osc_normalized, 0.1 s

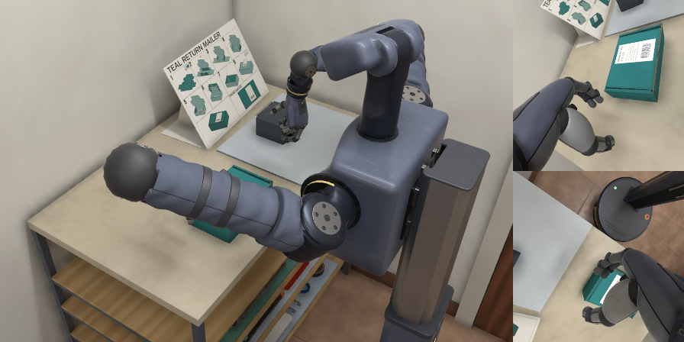R 429 -276 1038, 71 0 -70, -69 14 -71, 57, tips 15 11 124, 24 83 125, 6 83 125, -10 40 66, -21 39 59. L 457 107 994, 0 0 -100, -64 76 0, 57, tips 15 -11 124, 24 -83 125, 6 -83 126, -10 -41 66, -21 -39 60. Base. Camera -250 897 1980, 42 -65 -64, -84 -54 0

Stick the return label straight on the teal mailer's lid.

done
